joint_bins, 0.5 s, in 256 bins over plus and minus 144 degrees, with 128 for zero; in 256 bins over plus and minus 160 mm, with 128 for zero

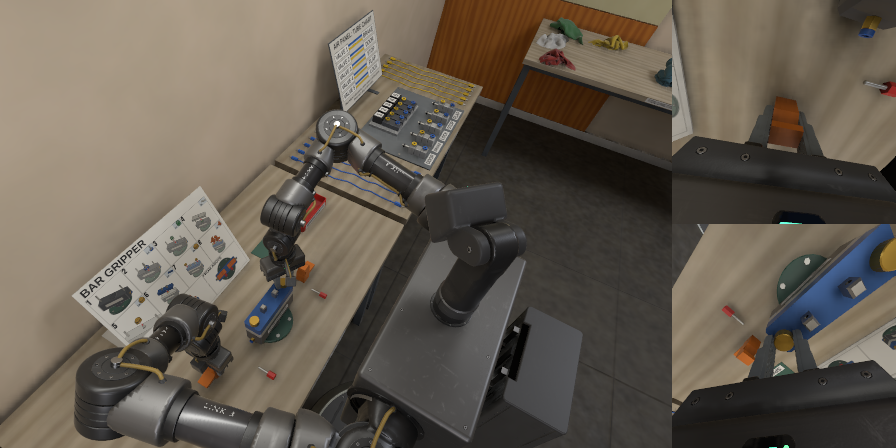R joints 101 11 -112 111 -68 4 37, 450 -81 933, 0 0 -100, 46 89 0, 25. L joints 94 20 -125 103 -57 -3 -97, 486 182 835, 0 0 -100, -100 -4 0, 30. Torso joints 755. Base. Camera 103 384 1886, 26 -59 -76, -86 -50 9

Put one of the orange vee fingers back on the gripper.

127 128 129 128 127 128 185 45 128 128 128 128 128 128 128 50 127 128 128 128
